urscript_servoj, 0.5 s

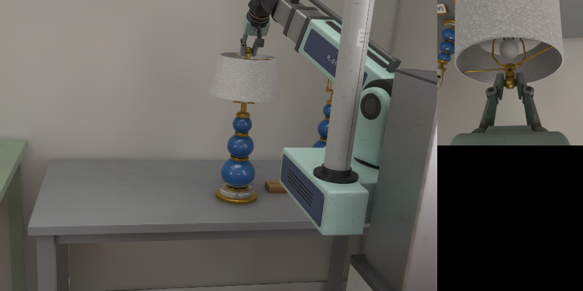R joints -21 112 51 51 -14 -77 22, 675 187 1225, 61 -1 -79, 2 100 1, 24. Torso joints 706. Base. Camera -983 609 1412, 94 -20 -29, -18 -98 7
servoj([-0.3700, 1.9543, 0.051, 0.051, -0.2361, -1.3391, 0.3776])
rq_move(192)
set_torso([0.706])
set_base([0.000, 0.000, 0.0000])

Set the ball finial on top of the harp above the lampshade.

servoj([-0.3701, 1.9447, 0.050, 0.050, -0.2363, -1.3304, 0.3805])
rq_move(255)
